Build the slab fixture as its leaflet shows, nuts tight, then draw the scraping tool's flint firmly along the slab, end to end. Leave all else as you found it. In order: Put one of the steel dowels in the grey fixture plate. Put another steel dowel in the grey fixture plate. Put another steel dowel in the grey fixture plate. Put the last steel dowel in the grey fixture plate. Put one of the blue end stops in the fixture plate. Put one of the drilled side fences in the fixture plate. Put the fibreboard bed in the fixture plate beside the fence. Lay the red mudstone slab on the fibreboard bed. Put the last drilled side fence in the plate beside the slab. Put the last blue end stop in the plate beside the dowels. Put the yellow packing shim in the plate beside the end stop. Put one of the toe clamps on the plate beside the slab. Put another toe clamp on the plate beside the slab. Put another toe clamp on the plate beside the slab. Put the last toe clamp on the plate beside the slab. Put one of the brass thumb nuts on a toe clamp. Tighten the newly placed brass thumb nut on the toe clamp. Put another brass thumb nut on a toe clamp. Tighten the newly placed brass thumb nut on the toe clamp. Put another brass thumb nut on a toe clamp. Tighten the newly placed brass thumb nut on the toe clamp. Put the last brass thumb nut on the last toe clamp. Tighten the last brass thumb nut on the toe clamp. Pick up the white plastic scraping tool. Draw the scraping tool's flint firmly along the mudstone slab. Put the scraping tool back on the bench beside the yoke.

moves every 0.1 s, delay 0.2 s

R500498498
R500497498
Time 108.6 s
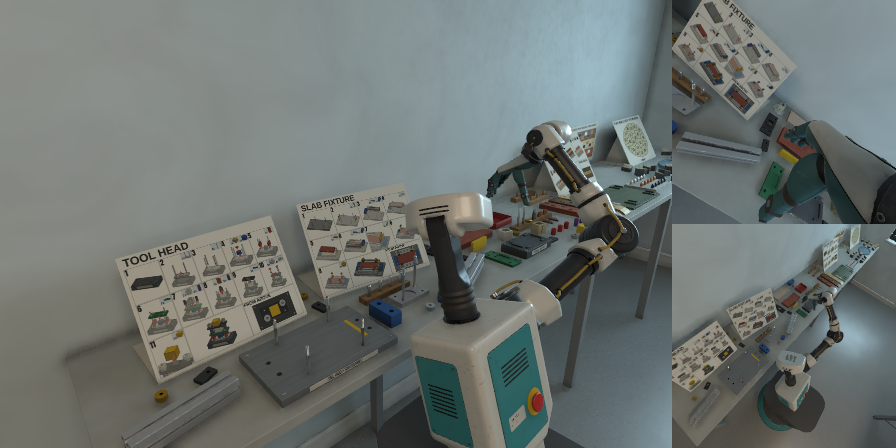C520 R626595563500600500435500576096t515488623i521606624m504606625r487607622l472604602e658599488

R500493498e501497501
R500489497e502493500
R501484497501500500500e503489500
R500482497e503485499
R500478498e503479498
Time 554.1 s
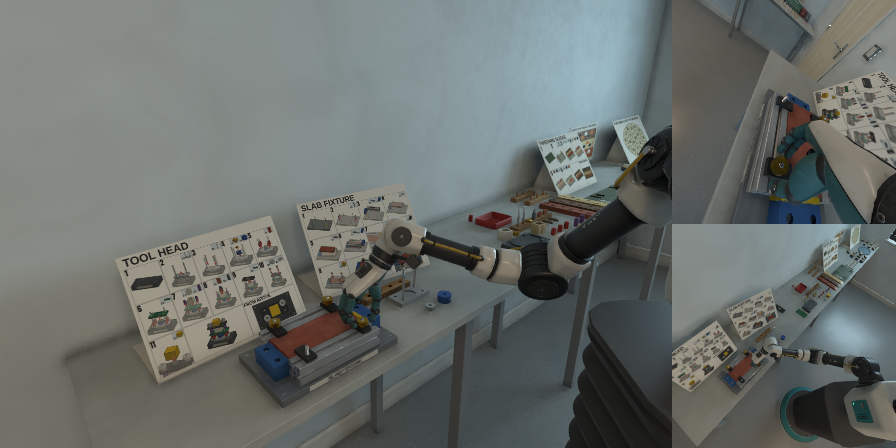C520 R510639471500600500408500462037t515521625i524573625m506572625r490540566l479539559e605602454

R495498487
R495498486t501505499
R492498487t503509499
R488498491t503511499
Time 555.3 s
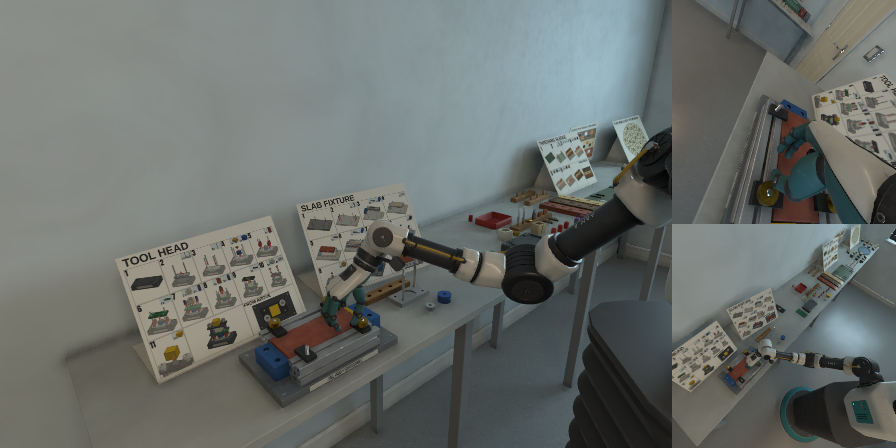C520 R501638470500600500408500462026t515531622i524573625m506572625r490540566l479539559e595600450

R514499499t499489502
R513499493t502488502
R511499489t504489502
R507499485t506492502
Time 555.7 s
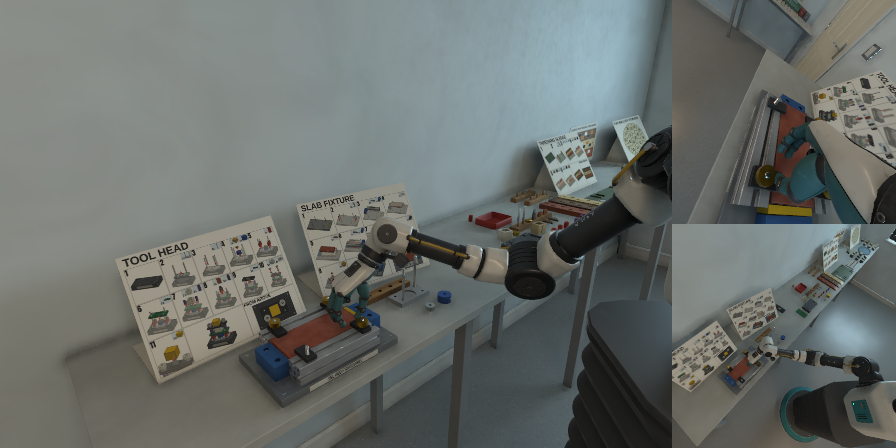C520 R505638472500600500408500462031t509526623i524573625m506572625r490540566l479539559e600601452

R503499483t508497501
R496499483t508501500
R492498487t505504500
R488498492t503507499
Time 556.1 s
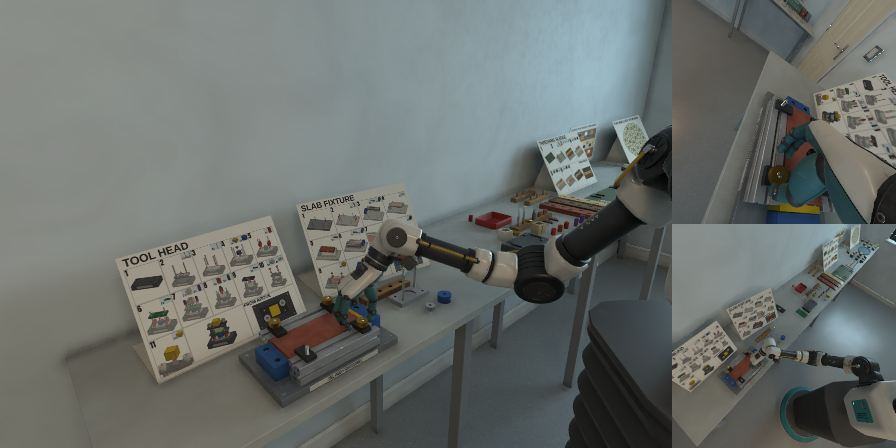C520 R508638468500600500408500462044t513514625i524573625m506572625r490540566l479539559e602603451

R488498499t501507499
R488499505t498508499
R491499510t496506500
R495498514t493505500
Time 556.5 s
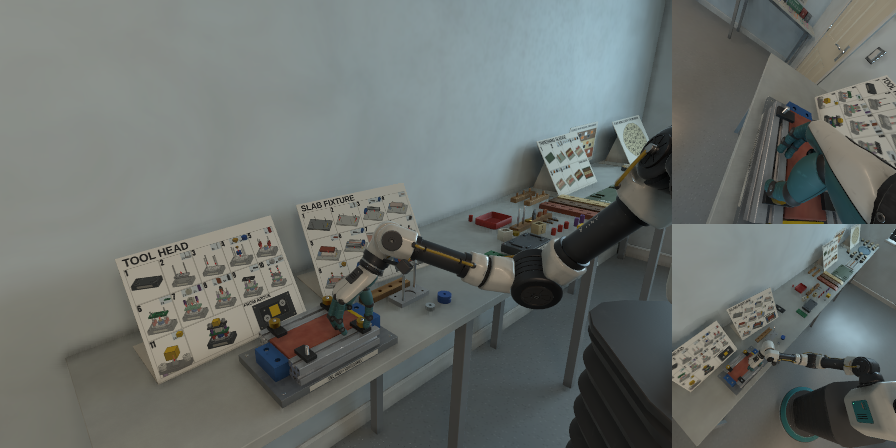C520 R504638465500600500408500462040t520517625i524573625m506572625r490540566l479539559e598603448

R500498517t490503500
R506499516t489498500
R511500513t490494500
R515500507t493490501
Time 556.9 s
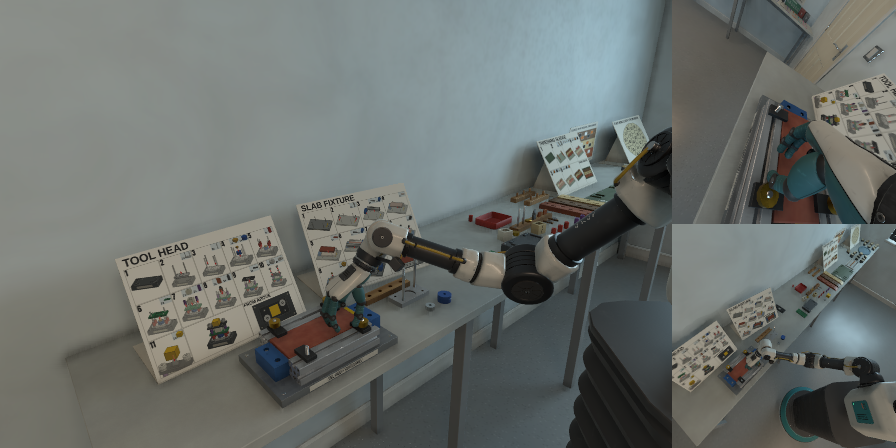C520 R501638470500600500408500462027t519530623i524573625m506572625r490540566l479539559e595599450

R516500500t496489501
R513498493t501494501
R510498488t504497501
R505498485t505500500
